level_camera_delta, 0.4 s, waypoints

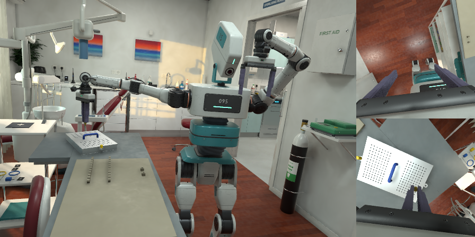R -534 377 1440, 1 100 -1, -81 1 58, 12. L 372 98 1148, 0 100 0, -99 0 -11, 128. Base. Camera 497, 2 21 98, 100 -9 0

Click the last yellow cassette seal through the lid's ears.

R464532533501500501489 L500500500500500500500 B500500500
